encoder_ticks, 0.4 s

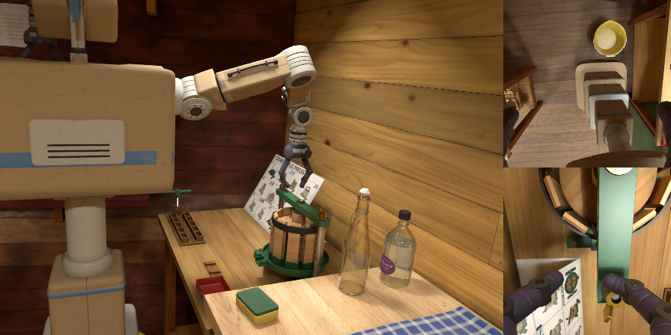R joints 38 118 -68 99 -60 18 -8, 119 -658 1081, 1 0 -100, 2 100 0, 37, tips 0 -31 146, 0 22 145. L joints 157 -9 -147 71 -48 83 -104, 390 123 1392, 0 0 -100, 0 -100 0, 126, tips 0 75 146, 0 -74 147. Torso joints 659. Base. Camera -1060 -61 1476, 91 -34 -25, -33 -94 6
2475,3396,1277,3177,1368,2252,1956,37,0,-31,146,0,22,145,3838,1950,379,2858,1500,2987,865,126,0,75,146,0,-74,147,659,0,0,2048

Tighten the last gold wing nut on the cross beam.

2459,3361,1347,3209,1327,2224,2015,45,0,-31,146,0,31,147,3834,1947,376,2853,1502,2989,864,126,0,75,146,0,-74,147,659,0,0,2048
